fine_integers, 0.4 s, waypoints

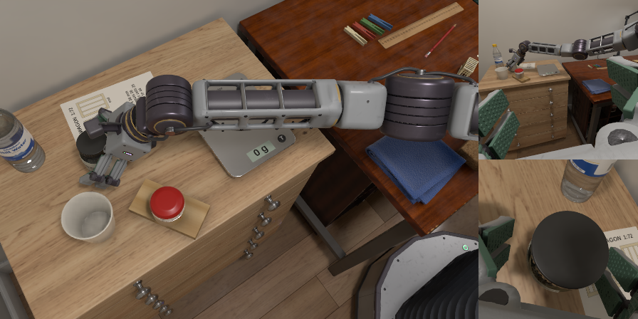R 705 -821 848, 56 -36 -75, -54 -84 0, 105. L 537 51 1134, -26 -96 -13, -94 21 28, 112. Camera 708 -426 1536, -30 -31 -90, -82 57 7
70486,-82121,84810,26511,-7777,10118,10535,53744,5089,113417,12593,-12302,7593,11200

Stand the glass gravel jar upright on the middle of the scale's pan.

70538,-82100,84609,26478,-7786,10128,10534,53707,5117,113427,12581,-12304,7608,11200
